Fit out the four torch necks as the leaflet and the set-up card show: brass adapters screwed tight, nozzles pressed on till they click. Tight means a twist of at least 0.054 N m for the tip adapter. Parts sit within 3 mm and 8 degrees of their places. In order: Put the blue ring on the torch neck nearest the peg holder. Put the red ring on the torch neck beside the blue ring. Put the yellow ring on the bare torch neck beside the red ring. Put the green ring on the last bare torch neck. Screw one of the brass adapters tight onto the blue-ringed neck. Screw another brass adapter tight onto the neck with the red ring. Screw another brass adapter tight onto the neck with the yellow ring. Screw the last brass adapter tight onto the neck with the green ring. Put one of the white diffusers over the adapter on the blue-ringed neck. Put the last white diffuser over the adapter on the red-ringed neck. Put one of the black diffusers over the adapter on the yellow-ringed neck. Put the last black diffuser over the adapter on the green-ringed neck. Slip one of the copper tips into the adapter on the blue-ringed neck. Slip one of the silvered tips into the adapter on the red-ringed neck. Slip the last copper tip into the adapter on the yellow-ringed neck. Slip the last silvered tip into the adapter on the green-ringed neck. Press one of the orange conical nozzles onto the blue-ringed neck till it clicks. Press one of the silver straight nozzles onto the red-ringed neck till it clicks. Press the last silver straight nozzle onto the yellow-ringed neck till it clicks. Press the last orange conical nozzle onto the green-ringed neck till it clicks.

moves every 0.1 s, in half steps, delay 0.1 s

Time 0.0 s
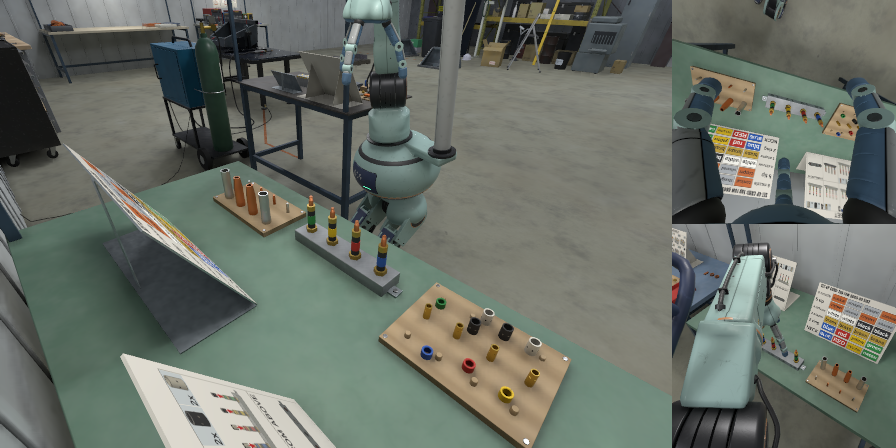C534 R515531444500600501552501415142t500418647i571541647m429541647e529471529

hold
B500501500
B501504502
B501508503
B502512505
B503515506
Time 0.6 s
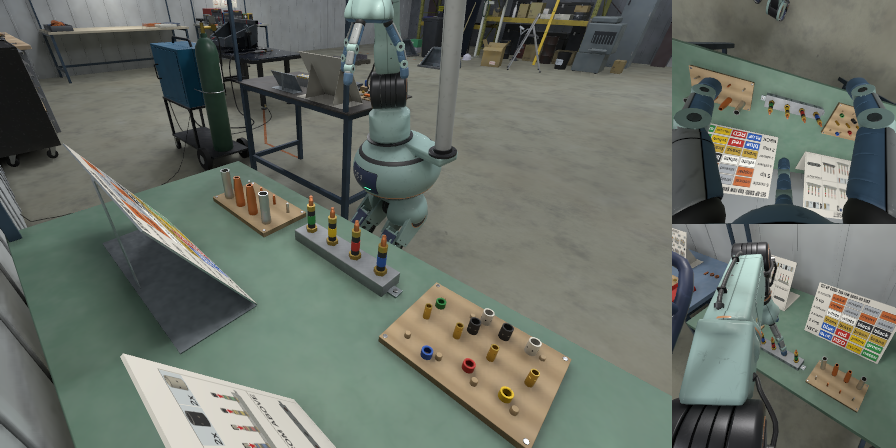C534 R516531443500600501552500415142t500418647i571541647m429541647e530471528

B503519508
B504522509
B504525511
B505528512
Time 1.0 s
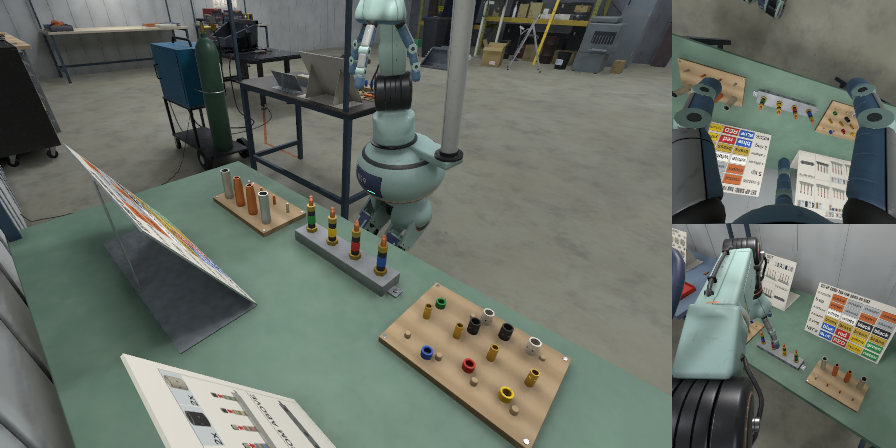C534 R521531435500600501554500416142t500418647i571541647m429541647e533471520

B505530512
B505533513
B505534514
B506536515
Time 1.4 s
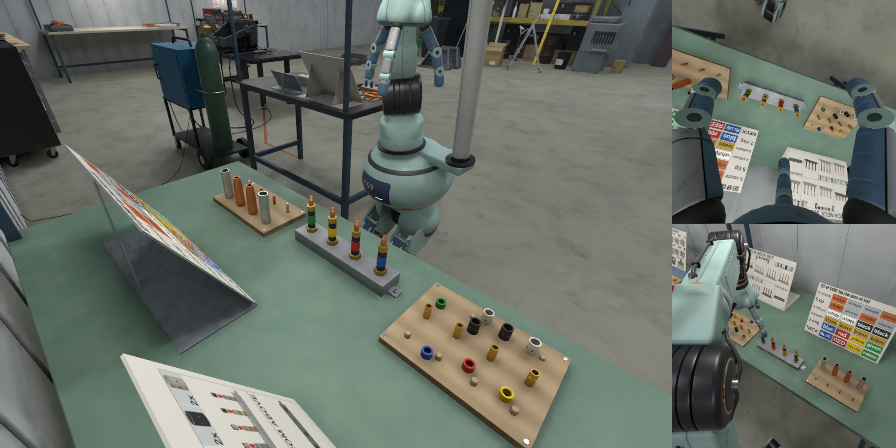C534 R531531422500600501558500418142t500418647i571541647m429541647e539471507

B506537516
B506538516
B506538516
B507539516
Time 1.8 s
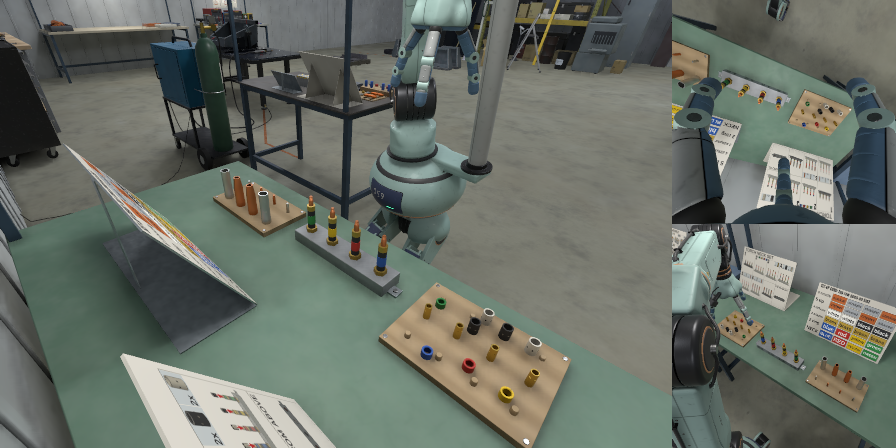C534 R543531406500600501561501421142t500418647i571541647m429541647e547471493

B507538516
B506537515
B505535514
B505534514
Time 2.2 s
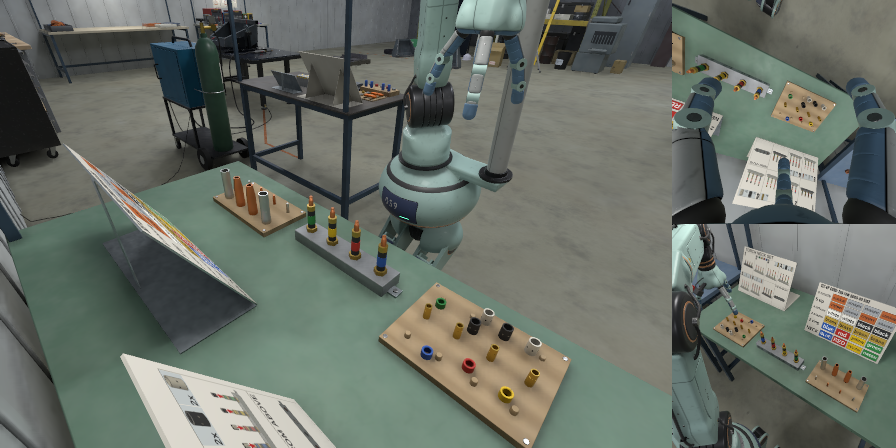C534 R556532391500600501565501424142t500418647i571541647m429541647e556471478

B505531514
B505529513
B505526511
B504524509
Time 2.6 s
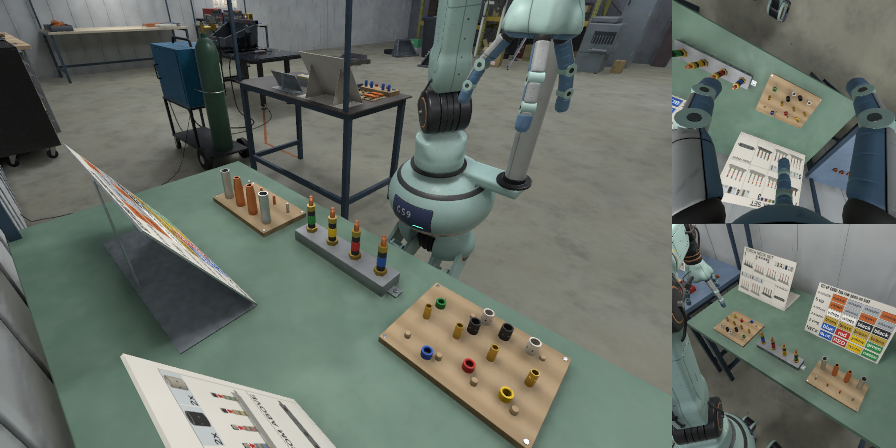C534 R568532379500600501568501427142t500418647i571541647m429541647e565471465

B503521508
B503517507
B502513506
B502509504
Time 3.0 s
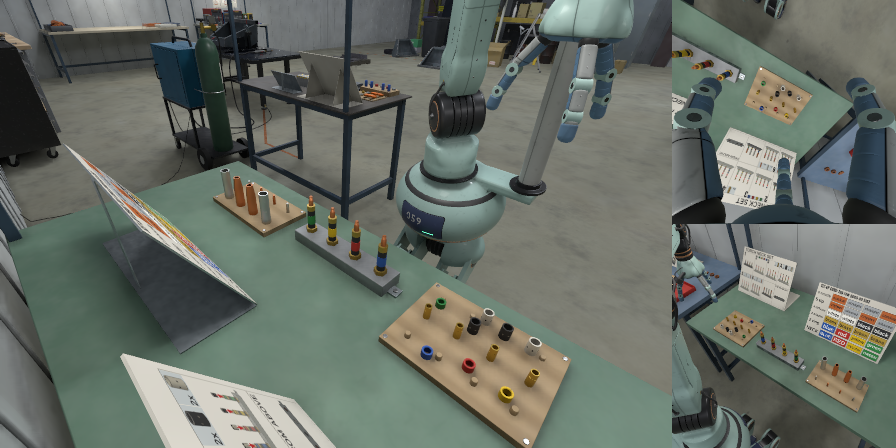C534 R576532371500600501570501429142t500418647i571541647m429541647e570471457

B501505502
hold
hold
hold
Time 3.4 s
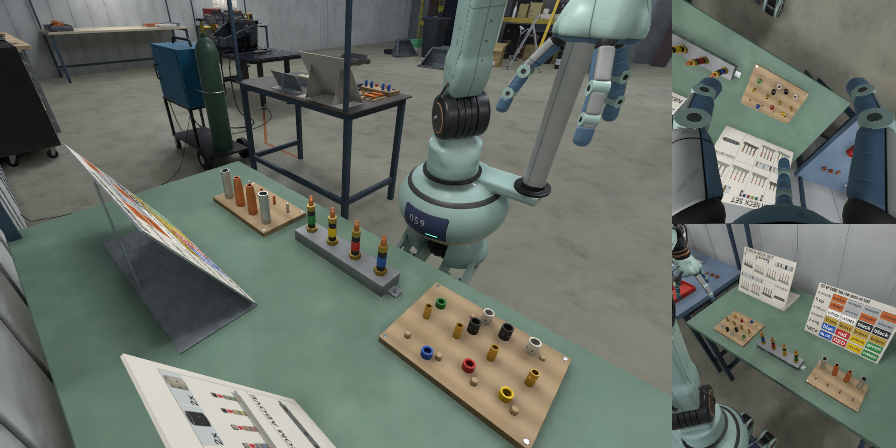C534 R578532369500600501571501429142t500418647i571541647m429541647e572471455

hold
hold
R490504492500498500500t500507500i494497500m506497500
R479510483500494500500t500512500i490494500m510494500
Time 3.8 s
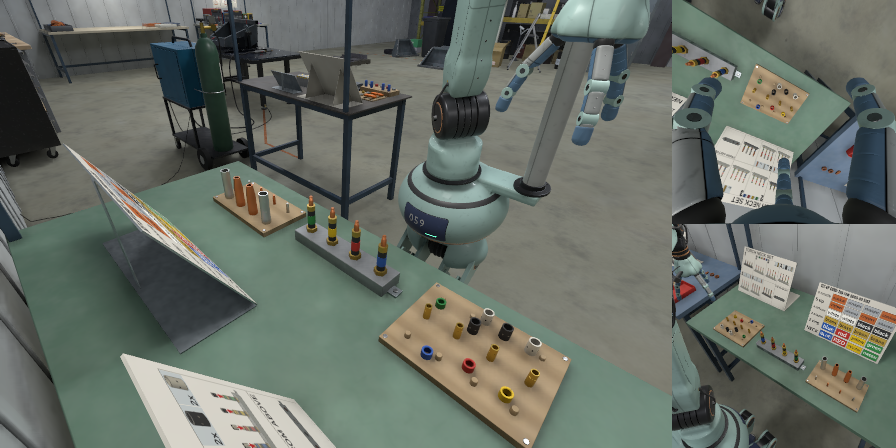C534 R578531369500600501571501429142t500418647i571541647m429541647e572471455

R470528475500490500500t500511500i490494500m510494500
R465544471500490500500t500509499i491495499m509495499
R463554472500490500500t500506500i491495500m509495500
R463556472498488501500t500505500i490495500m510495500
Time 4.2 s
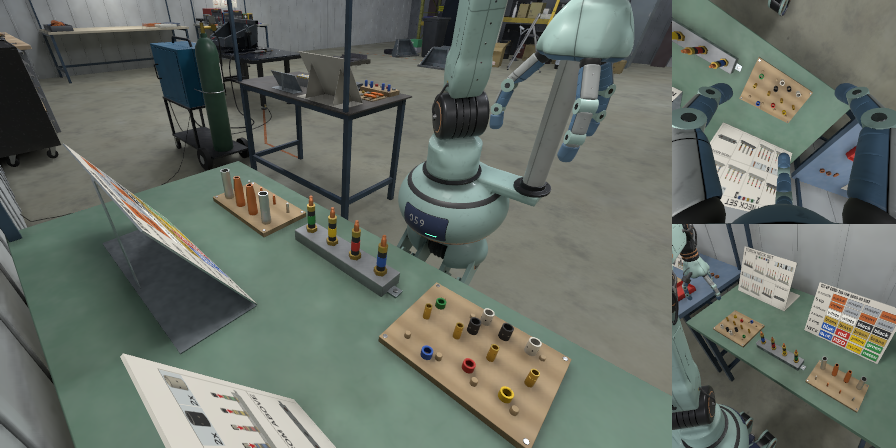C534 R572537364500600501575500434122t500431647i559534647m441534647e571473450

R466556472498488501500t500505500i490494500m510494500
R469556473498490501500t500507500i490494500m510494500
R467558474498490501500t500508500i490494500m510494500
R467556474498490501500t500508500i490494500m510494500
